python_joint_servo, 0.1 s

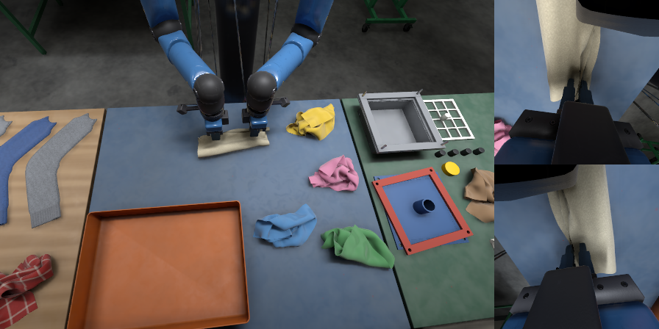R joints -30 -7 113 0 -105 -68, 346 -63 31, 1 0 -100, 99 14 1, 13. L joints -30 -11 116 0 -105 -52, 327 70 30, 0 -1 -100, -99 -13 0, 12. Torso joints 705. Base. Camera 738 10 704, -39 5 -92, 0 100 6
right.servo_j([-0.523, -0.130, 1.974, -0.003, -1.835, -1.187])
right.gripper.move(0.013)
left.servo_j([-0.525, -0.185, 2.022, 0.008, -1.833, -0.910])
left.gripper.move(0.012)
torso.move(0.705)
base.move(0.000, 0.000, 0.000)

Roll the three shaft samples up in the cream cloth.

right.servo_j([-0.520, -0.126, 1.973, -0.001, -1.848, -1.189])
right.gripper.move(0.012)
left.servo_j([-0.524, -0.183, 2.026, 0.006, -1.844, -0.912])
